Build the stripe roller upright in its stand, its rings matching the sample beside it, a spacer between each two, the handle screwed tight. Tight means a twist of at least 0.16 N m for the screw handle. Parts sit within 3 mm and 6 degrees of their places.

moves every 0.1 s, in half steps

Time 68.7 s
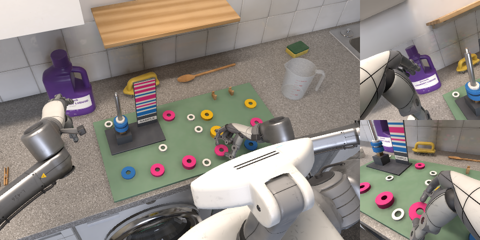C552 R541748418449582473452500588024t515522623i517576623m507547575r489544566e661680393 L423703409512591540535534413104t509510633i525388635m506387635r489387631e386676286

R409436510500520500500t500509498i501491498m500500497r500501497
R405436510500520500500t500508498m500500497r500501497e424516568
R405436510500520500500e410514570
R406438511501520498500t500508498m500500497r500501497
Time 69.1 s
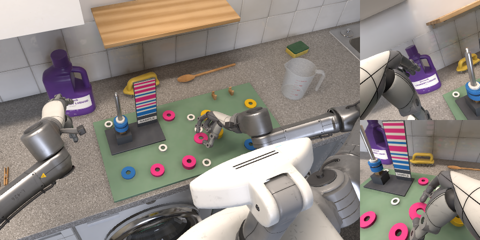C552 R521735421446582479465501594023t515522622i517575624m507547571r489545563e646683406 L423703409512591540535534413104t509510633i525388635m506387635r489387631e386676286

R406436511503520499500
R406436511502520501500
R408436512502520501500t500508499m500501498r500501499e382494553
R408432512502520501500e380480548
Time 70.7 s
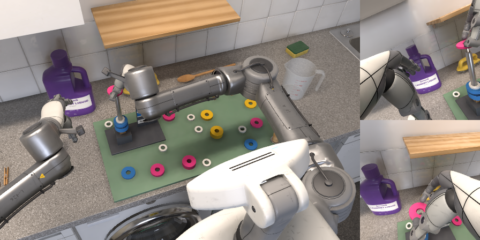C552 R452694435444583510517500598023t515522622i517575624m507548567r489546560e562668423 L422703409512591540535534413104t509510633i525388635m506387635r489387631e386676286

hold
R503500499
R500502500504500500500
R500506500511500496500
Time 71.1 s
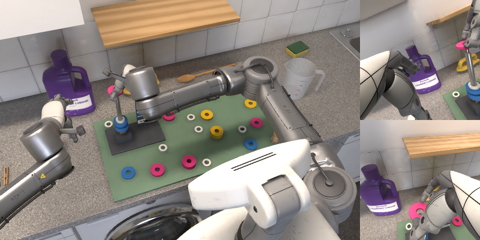C552 R452694435444582511517499598023t515522622i517575624m507548567r489546560e562669423 L422703409512591540535534413104t509510633i525388635m506387635r489387631e386676286

R501512498511500496500
R503516499505500498500
R504522500
R504526500
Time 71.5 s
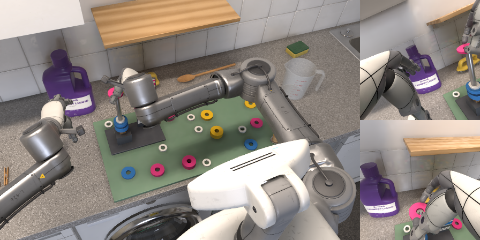C552 R452698435446583515517494598023t515522622i517575624m507548567r489546560e561670423 L422703409512591540535534413104t509510633i525388635m506387635r489387631e386676286

R504542497
R504566497e501534498
R503598499t500509498i501491497
R500608500
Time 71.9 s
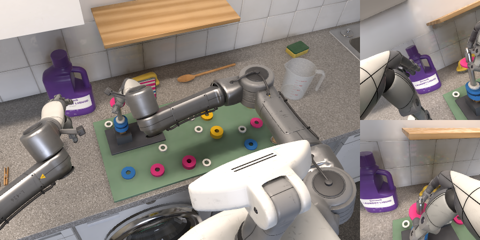C552 R452711435446583515517494598023t515522622i517575624m507548567r489546560e561678423 L422703409512591541535534413104t509510633i525388635m506387635r489387631e386676286

R503594499500500500500t500505499i501495498e500560491
R505572498t500501500i500500501e497542492
R504546495t500499500i500501500e498524495
R504520497i500501500e497514496
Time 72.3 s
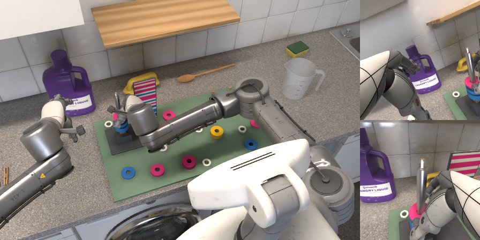C552 R452728435446583515517494598024t515522622i517575625m507548567r489546560e562687421 L422703409512591540535534413104t509510633i525388635m506387635r489387631e386676286

R503506499t500498500i500502500
Rt500498500i500502500m500500501r500500501
Rt499495502i499506500m500499503r500499502
Rt499494504i499511502m500499506r500499506
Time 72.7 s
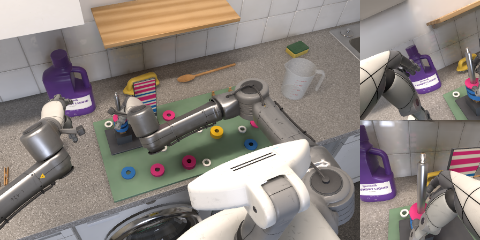C552 R452729435446583515517494598026t515520622i517577624m507548568r489546560e562688421 L422703409512591540535534413104t509510633i525388635m506387635r489387631e386676286

Ri499509502m500500506r500499506
Rt500499501i500503501m500500507r500499506
R504496500t500501499m500500506r500499505
Rm500499505r500499504
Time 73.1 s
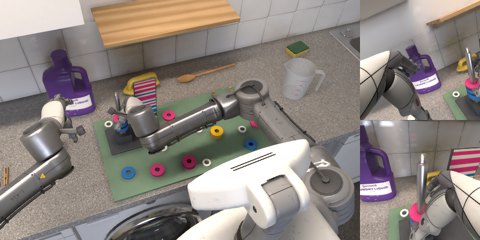C552 R452729435446583515517494598034t514516626i516586626m507547577r489544569e562688421 L422703409512591540535534413104t509510633i525388635m506387635r489387631e386676286

R505496498
hold
hold
hold
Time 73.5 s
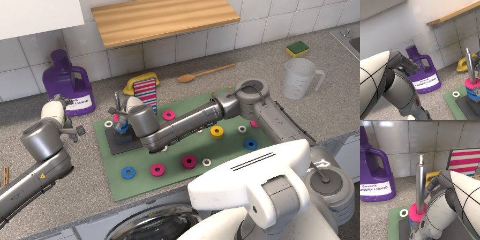C552 R453729435446583515517494598034t514516625i516586626m507547580r489544571e562688421 L422703409512591540535534413104t509510633i525388635m506387635r489387631e386676286

R519482487
R539468474500502500500t500501499i500498498r500500501
R564478466499508502500t501504497i500494497e535496510
R584502467497514501500i500495498
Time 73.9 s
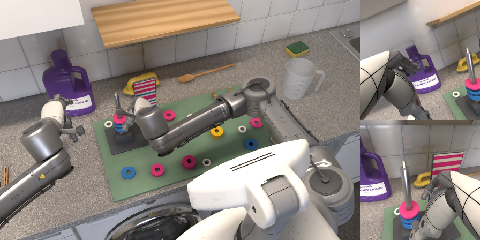C552 R462725430446582517521494598029t514518623i516582623m507547580r489544572e567687423 L422703409513591541534534413104t509510633i525388635m506387635r489387631e386676286

R590532474497520501500t501503499i501495500
R587556484495524502500t500502500i500497500
R583568488495526502500t500502500i500498500e545554493
R581570487496524503500t501503500e544550490
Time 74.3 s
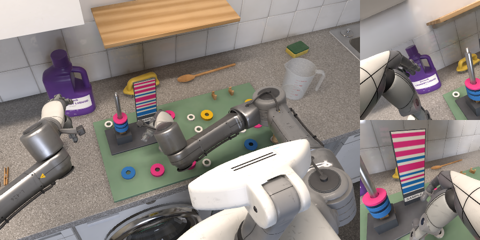C552 R480736427447582523537498593025t515521622i517578623m507547580r489544572e577697422 L422703409513591540535534413104t509510633i525388635m506387635r489387631e386676286

R576574489497522501500e542554486
R564580490497520501500t500500499i500499500e537558482
R541574493497512501500t500503499i501496499m500500499r500500498e524560476
R520558496498506499500t500501500i500501500m500500501r500499500e516558475
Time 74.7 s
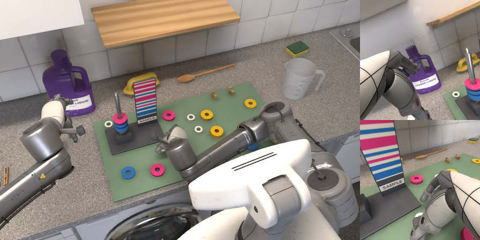C552 R491752425449582527548500588021t515523622i517576623m507547579r489544571e585708418 L423703409512591541535534413104t509510633i525388635m506387635r489387631e386676286

R505532498500502500500i500501500e506538483
Rr500500501
R503500499
hold
hold
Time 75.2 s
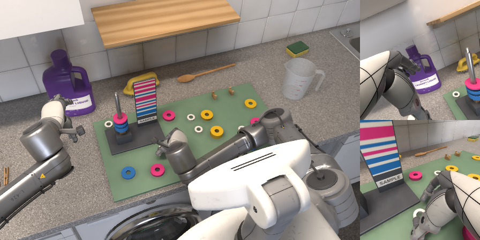C552 R491755425449582528548500588022t515524622i517577623m507547581r489543572e586713416 L422703409512591540535534413104t509510633i525388635m506387635r489387631e386676286

hold
R503514499e503522488
R502528501t500502500i500499500e508542477
R503524499t501505500i500496500e506540478
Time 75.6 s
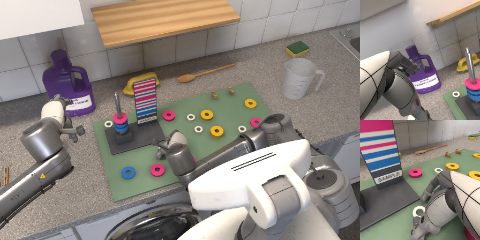C552 R491759425450582527548500588021t515524622i517577623m507547581r489543572e587718414 L422703409512591540535534413104t509510633i525388635m506387635r489387631e386676286

R503510499e502524486
Rt501505500i501496500e500512491
Rt501505500i501496500
Ri501496500
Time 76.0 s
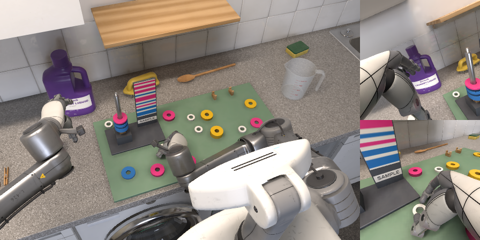C552 R491759425450582528548500588012t516531622i518572623m507547581r489543572e587721412 L422703409512591540535534413104t509510633i525388635m506387635r489387631e386676286

Rt501505500i500496500
Rt500501500i500499500
Rt500504499i500496499m500500498r500500498
Rt501507498i501493497m500500496r500500497
Rt501508498i501492497r500500497
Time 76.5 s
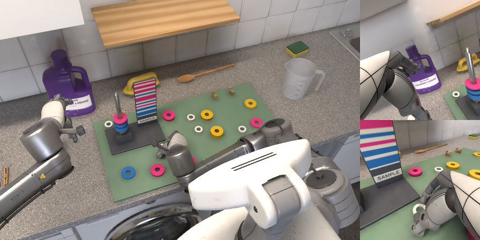C552 R491759425449582528548500588011t516531623i518571624m507547578r489544569e587721412 L422703409512591540535534413104t509510633i525388635m506387635r489387631e386676286

R503484499t501509497i502491496m500500496r500500497
R501458498t501509498m500500497r500500497
R491432500500498500500t501509497i501491497m500500497r500500497e485470517
R477414502500494500500t501509497m500500497r500500497e473456525
